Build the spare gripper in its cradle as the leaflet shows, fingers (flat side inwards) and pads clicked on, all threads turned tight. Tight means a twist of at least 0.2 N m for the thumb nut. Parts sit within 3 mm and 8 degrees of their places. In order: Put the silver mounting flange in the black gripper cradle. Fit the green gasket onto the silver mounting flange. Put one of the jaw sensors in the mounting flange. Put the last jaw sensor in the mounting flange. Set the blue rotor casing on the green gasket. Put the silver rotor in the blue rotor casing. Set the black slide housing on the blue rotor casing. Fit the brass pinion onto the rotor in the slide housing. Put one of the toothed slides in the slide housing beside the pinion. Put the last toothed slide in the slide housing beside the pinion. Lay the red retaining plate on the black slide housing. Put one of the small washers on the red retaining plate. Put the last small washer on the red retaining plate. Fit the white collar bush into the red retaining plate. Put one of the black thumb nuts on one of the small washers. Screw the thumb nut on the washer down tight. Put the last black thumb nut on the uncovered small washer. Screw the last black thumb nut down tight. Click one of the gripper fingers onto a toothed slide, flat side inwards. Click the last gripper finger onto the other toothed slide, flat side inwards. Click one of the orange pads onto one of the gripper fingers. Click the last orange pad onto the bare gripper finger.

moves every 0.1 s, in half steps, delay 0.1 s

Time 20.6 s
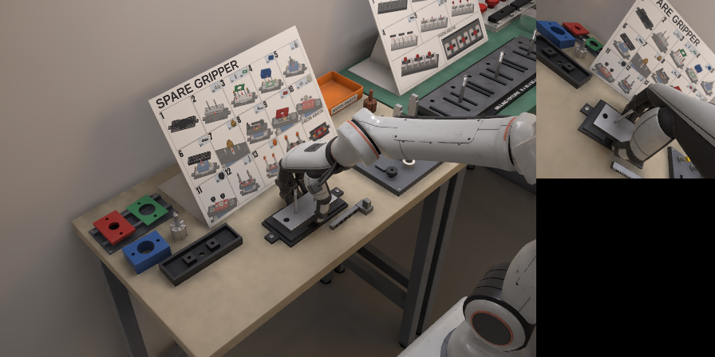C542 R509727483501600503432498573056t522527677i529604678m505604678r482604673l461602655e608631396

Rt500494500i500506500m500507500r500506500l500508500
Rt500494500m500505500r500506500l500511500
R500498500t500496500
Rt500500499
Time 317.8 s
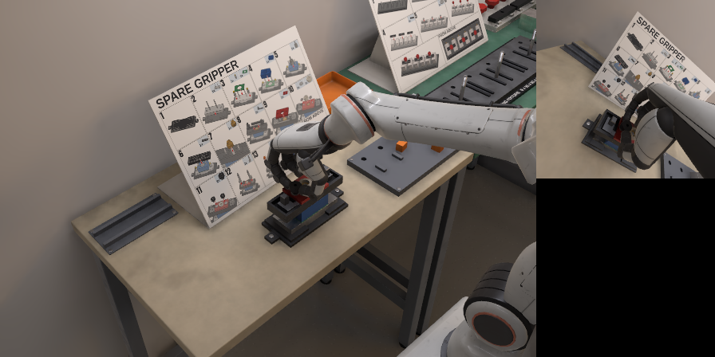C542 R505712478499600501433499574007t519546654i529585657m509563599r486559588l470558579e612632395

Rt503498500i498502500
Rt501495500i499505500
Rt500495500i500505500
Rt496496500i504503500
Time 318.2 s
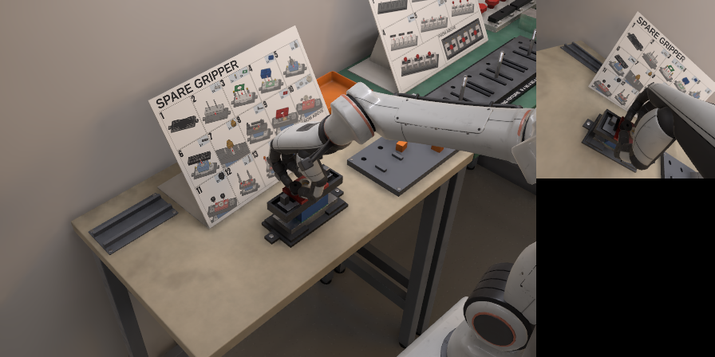C542 R505712478499600501433499574012t524542654i525589656m509563599r486559588l470558579e612632395

Rt490500500i510499500
Rt486504500i514496500
Rt487506500i512494500
Rt494507500i505494500
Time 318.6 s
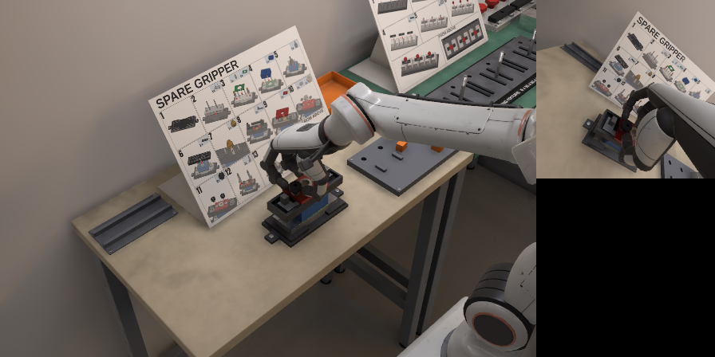C542 R505712478499600501433499574013t515541654i535589657m509563599r486559588l470558579e612632395

Rt501508499i499492498
Rt506509498i495491497
Rt507507499i495493498
hold
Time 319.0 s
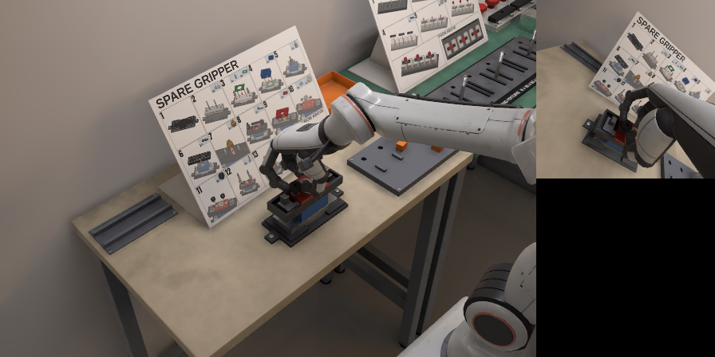C542 R505712478499600501433499574000t511550653i539580656m509563599r486559588l470558579e612632395

Rt506504499i496496498
Rt507503498i495496497
Rt508503498i494497497
Rt509503498i494496497
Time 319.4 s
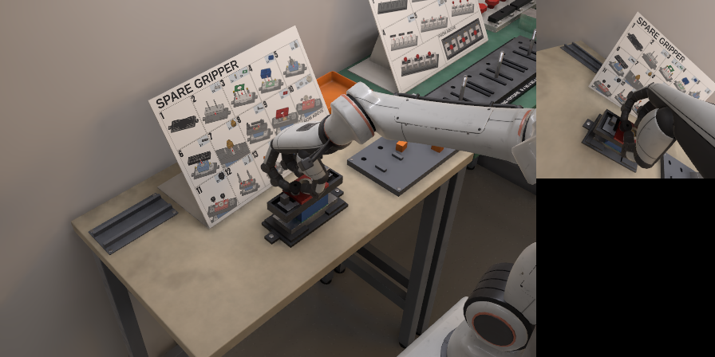C542 R505712478499600501433499574003t514548654i535582657m509563599r486559588l470558579e612632395

Rt510504497i494496497
Rt510505497i495495497
Ri496494497
Rt504499500i497501500
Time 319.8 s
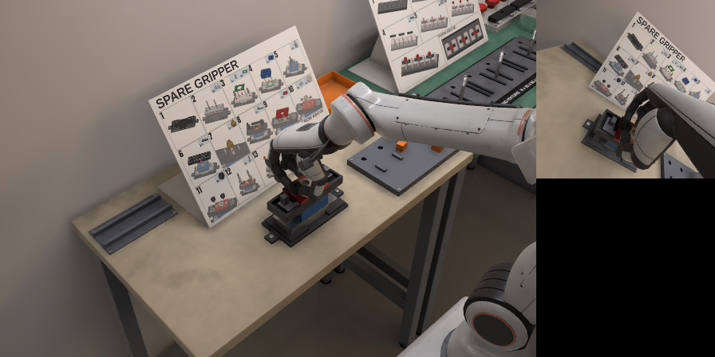C542 R505712478499600501433499574007t521545654i528585657m509563599r486559588l470558579e612632395

Rt502496500i499503500
Rt501494500i500505500
Rt497496500i502504500
Rt492499500i507501500
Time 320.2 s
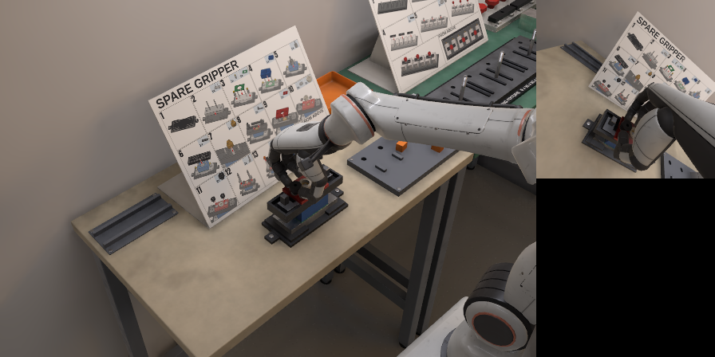C542 R505712478499600501433499574014t525541654i526589656m509563599r486559588l470558579e612632395

Rt487503500i512497500
Rt486506500i513494500
Rt491506500i508494500
Rt498507500i501493499
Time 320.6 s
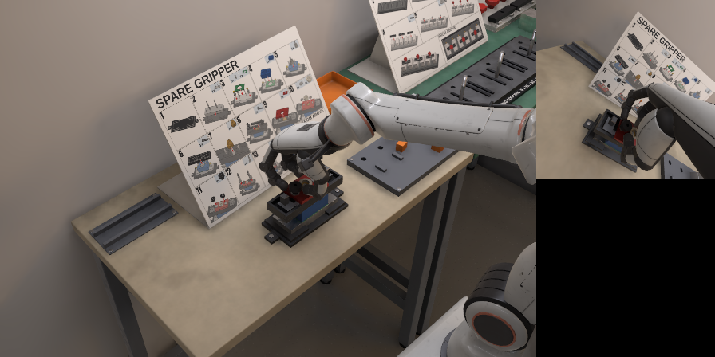C542 R505712478499600501433499574009t510544654i539586657m509563599r486559588l470558579e612632395

Rt504509499i496492498
Rt506509498i495491497
Rt506505499i496495498
Rt506504499
